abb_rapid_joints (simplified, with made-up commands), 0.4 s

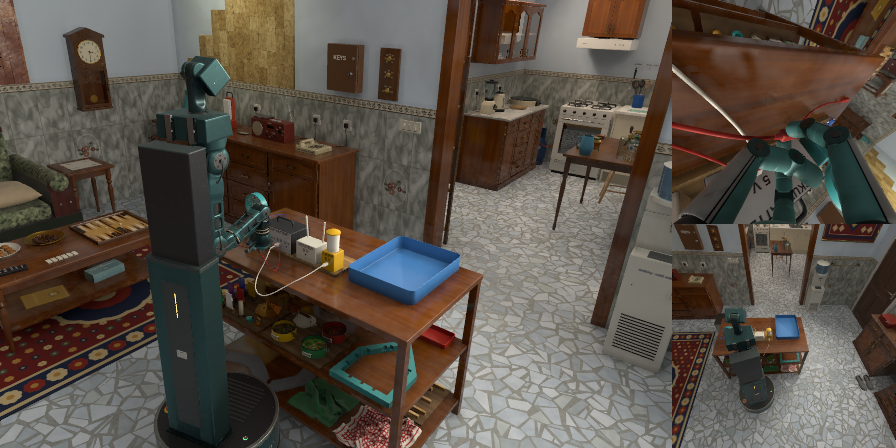R joints 14 -9 120 0 -108 -65, 384 13 63, 45 49 -75, 44 61 66, 20, tips 0 30 106, 10 6 149, -12 7 150. Torso joints 726. Base. Camera -1328 -1089 1040, 85 36 -39, 40 -92 3
MoveAbsJ [13.9,-8.7,120.4,-0.1,-108.2,-65.2], v10, fine, tool0;
g_MoveTo 20.4;
Set_thumb [0.0,30.0,106.2];
Set_index [10.4,6.0,149.2];
Set_middle [-11.7,6.7,150.1];
Set_torso [726.1];
Set_base [0.0,0.0,0.0];

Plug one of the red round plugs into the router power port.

MoveAbsJ [25.2,-12.1,127.8,0.1,-109.2,-47.3], v200, fine, tool0;
g_MoveTo 22.5;
Set_thumb [0.0,29.9,106.2];
Set_index [-13.0,-7.6,131.0];
Set_middle [11.6,-6.9,132.2];
Set_base [-0.3,0.0,0.0];
